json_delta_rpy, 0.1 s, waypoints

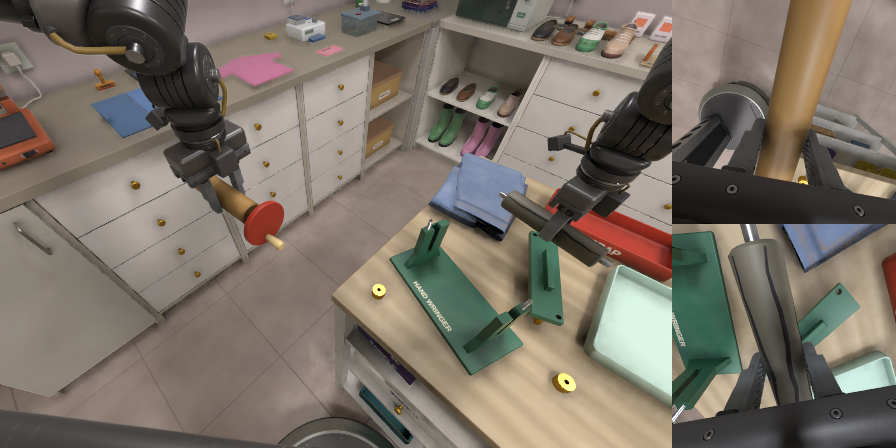R 515 -361 170, 0 0 -100, 64 -77 0, 40. L 479 237 224, 0 0 -100, 84 -54 0, 40. Base. Camera 128 8 589, 64 7 -76, 10 -99 0

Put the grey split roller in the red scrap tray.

{"right": {"position": {"x": 12.1, "y": -23.4, "z": -4.3}, "rotation": {"roll": 0.1, "pitch": -0.1, "yaw": 0.4}, "grip": 0.28}, "left": {"position": {"x": 0.0, "y": 0.5, "z": 1.6}, "rotation": {"roll": 0.0, "pitch": -0.1, "yaw": 0.0}, "grip": 0.28}, "base": {"forward": 0.1, "left": 0.0, "turn_left": 0.0}}
